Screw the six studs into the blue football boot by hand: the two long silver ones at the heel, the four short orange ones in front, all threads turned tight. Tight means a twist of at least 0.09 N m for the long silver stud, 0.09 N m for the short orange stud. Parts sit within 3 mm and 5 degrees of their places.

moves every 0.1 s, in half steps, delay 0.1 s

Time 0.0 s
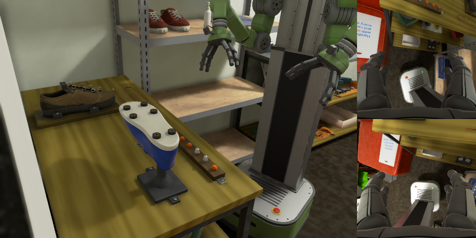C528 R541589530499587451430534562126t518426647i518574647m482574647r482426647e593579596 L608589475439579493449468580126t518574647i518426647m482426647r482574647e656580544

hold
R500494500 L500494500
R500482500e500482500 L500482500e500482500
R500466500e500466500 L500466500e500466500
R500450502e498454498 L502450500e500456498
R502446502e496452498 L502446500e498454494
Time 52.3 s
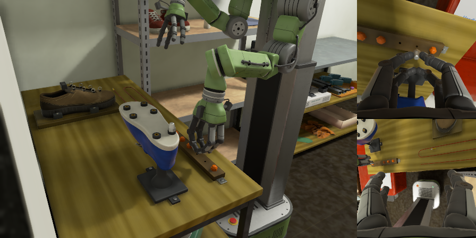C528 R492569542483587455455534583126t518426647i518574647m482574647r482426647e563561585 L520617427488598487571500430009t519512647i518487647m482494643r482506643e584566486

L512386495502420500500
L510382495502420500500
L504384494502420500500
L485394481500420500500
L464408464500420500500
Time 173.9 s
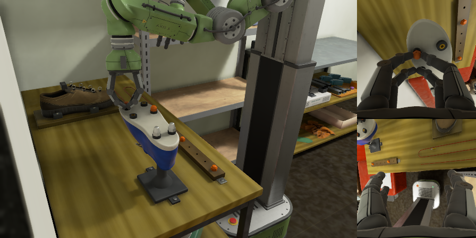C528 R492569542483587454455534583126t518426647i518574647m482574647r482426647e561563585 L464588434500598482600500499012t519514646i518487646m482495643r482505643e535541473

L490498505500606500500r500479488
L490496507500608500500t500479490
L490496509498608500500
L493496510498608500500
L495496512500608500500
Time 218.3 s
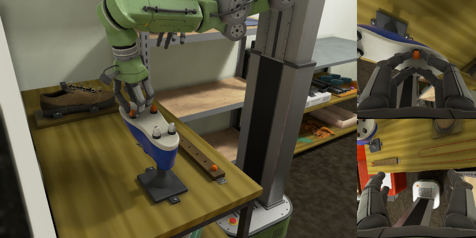C528 R492569542482587455455534583126t518426647i518574647m482574647r482426647e562562585 L473588429510598514420500560017t520515646i518483647m482492643r482507643e533524459

Lt499503501m500491503r500509503
Li500499500r500507502
Lm500495502
L502494500r500503501
L504490502
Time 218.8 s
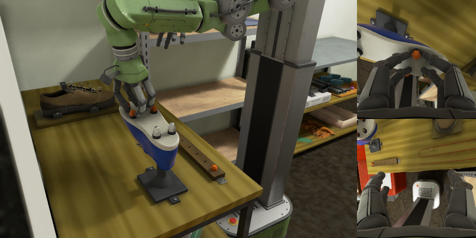C528 R492569542483587454455534583126t518426647i518574647m482574647r482426647e561563585 L473588429510598514420500560024t519520647i518480646m482482646r482518646e533524460

L506474502
L514462501
L536448498500490500500
L562450497500478500500
L588462495500466500500
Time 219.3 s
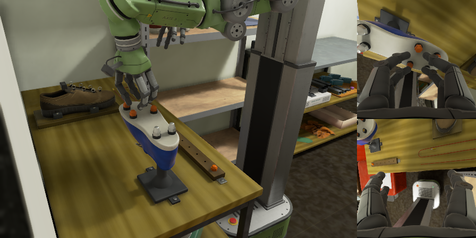C528 R491569542483587454455534583126t518426647i518574647m482574647r482426647e561562585 L476581429510599514419500558024t519520647i518480646m482480646r482520646e536523460

Re498502500 L608482492502458498500e583510515
L616496492502454498500
L616502492502454498500
L614506492502454498500
L612508490502454498500
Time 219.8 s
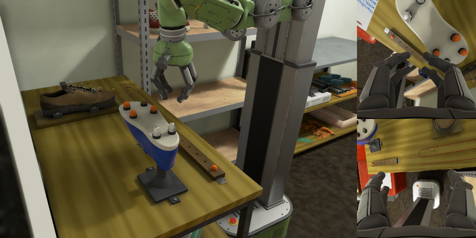C528 R492569542483587454455534583126t518426647i518574647m482574647r482426647e561563585 L502576427503599516403499526024t519520647i518480646m482480646r482520646e558528465

L606526490500454498500
L596550491500454498500
Re500502500 L570580494502454498500e548540527
L540600496502454498500
L514612497500454498500
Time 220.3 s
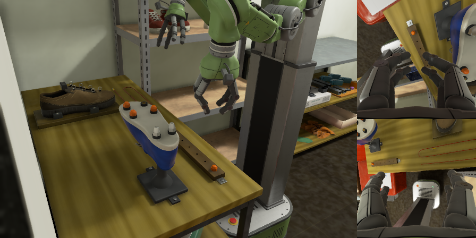C528 R492569542483587454455534583126t518426647i518574647m482574647r482426647e561563585 L526586424496598517401499485024t519520647i518480646m482480646r482520646e575538473

L500614498500456500500
L496606500500458500500
L496590500498460500500
L498564500498472502500
L500542502498484502500
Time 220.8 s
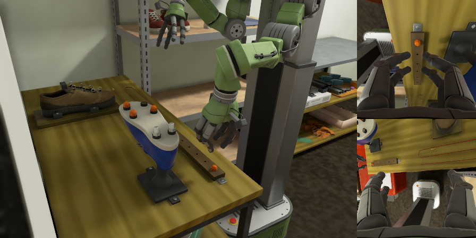C528 R491569542483587455455534583126t518426647i518574647m482574647r482426647e561563585 L527613423492598516414501449024t519520647i518480646m482480646r482520646e578551475

L500520500498492500500
hold
hold
L502498502
L502500502t500499500i500502500m500501500r500499500
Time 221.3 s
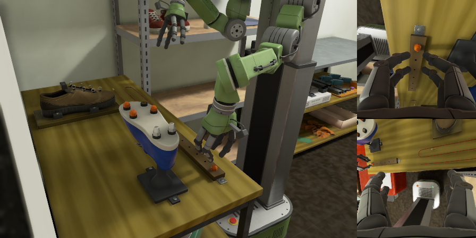C528 R492569542483587455455534583126t518426647i518574647m482574647r482426647e561563585 L526619423490598514419500442024t519520647i518480646m482480646r482520646e579553476

L500510502500498502500t500495498i500506498m500506498r500494498
L498522500500496502500t500499500i500502500m500501500r500499500
L498530500500496500500
L500528500498496500500
L500524502
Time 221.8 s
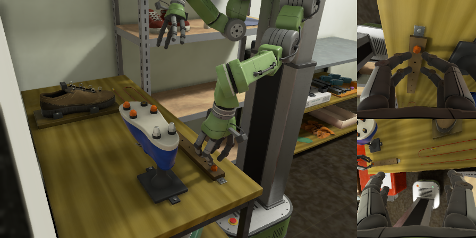C528 R492569542482587454455534583126t518426647i518574647m482574647r482426647e561563585 L526623423489598514420500440020t519518646i518482646m482483646r482517646e579555476

L502516502
L502508502
L502504502500500500500
hold
hold
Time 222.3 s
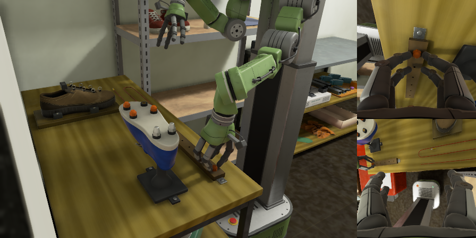C528 R492569542482587454455534583126t518426647i518574647m482574647r482426647e561563585 L526627423489598514420500440020t519518647i518482646m482482646r482518646e579556476

hold
L500500502t500495500i500504500m500505500r500496500
hold
L500502502t500495500i500505500r500496500
Lt500499500i500501500m500501500
Lt500496498i500507498m500505498r500495498
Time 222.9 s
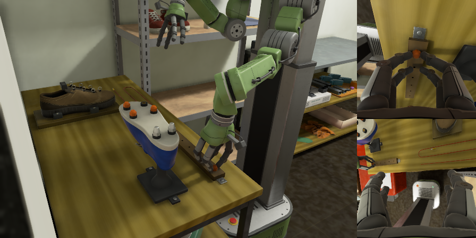C528 R492569542482587454455534583126t518426647i518574647m482574647r482426647e561563585 L526628423489599514420500440015t519515647i518484647m482486646r482515646e579556476

L502504502t500492496i500512495m500511496r500490496
Lt500489495i500516493m500514494r500487494
L502500502
L502498502t500489496i500516494r500493497
L502494502
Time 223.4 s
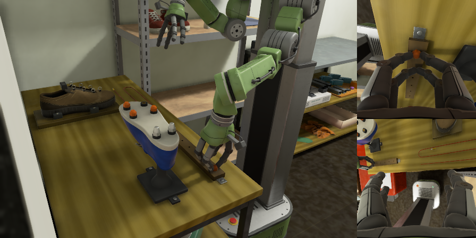C528 R492569542482587454455534583126t518426647i518574647m482574647r482426647e561563585 L526628423489599514420500440012t519513646i518486646m482495643r482507643e579556476

L502486502
L500478502500496500500
L498468498500474500500
L496454496500446500500
L496432492500418502500
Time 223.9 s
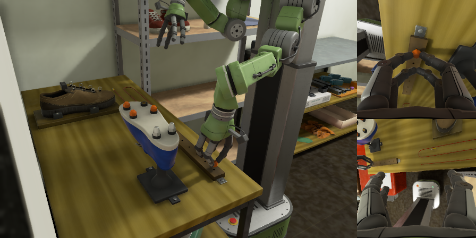C528 R492569542482587455455534583126t518426647i518574647m482574647r482426647e561563585 L525623423488599512428500430011t519513646i518486646m482494643r482507643e579555476

L495412490500400502500
L497396490502392500500
L499386490502390500500
L499380490502390500500
L496382492502390500500
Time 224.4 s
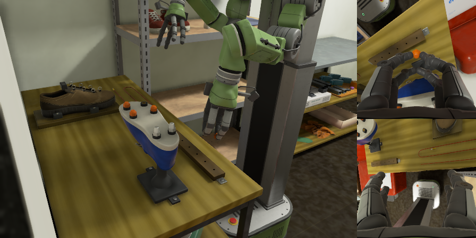C528 R492569542483587455455534583126t518426647i518574647m482574647r482426647e561563585 L524598420482598497511499401011t519513646i518486646m482494643r482507643e582554480

L476392503502390500500
L453410517502390500500
L430442530500388500500
L414472541500388500500
Re500502500 L407494549502390502500e427482492
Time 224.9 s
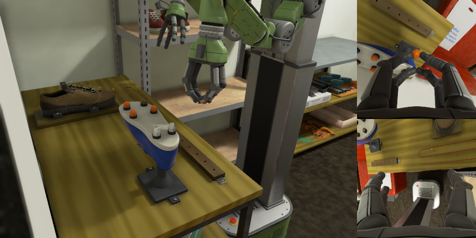C528 R492569542482587455455534583126t518426647i518574647m482574647r482426647e561563585 L514576423492598484589500455011t519513646i518486646m482494643r482507643e574548477

Re500504500 L407502553502390502500e426470496
L409506555500390502500
L411506557500390502500
L417506555500396502500
L429504548500406502500
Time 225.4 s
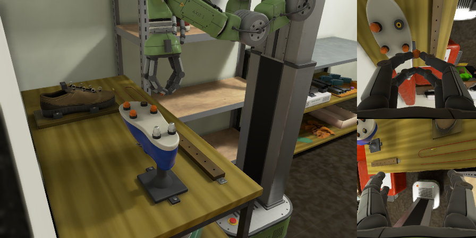C528 R492569542482587455455534583126t518426647i518574647m482574647r482426647e561563585 L490577436509598485587500550011t519513646i518486646m482494643r482507643e553542476

L448502537500432504500
L467500524500460504500
L487500513500482502500
L498498504
hold
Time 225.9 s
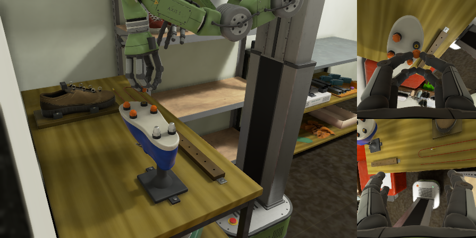C528 R491569542483587454455534583126t518426647i518574647m482574647r482426647e561563585 L479578444515598489557500582011t519513646i518486646m482494643r482507643e540538475

hold
hold
hold
L502510500502500500500
L502520500
L502528500e502512500
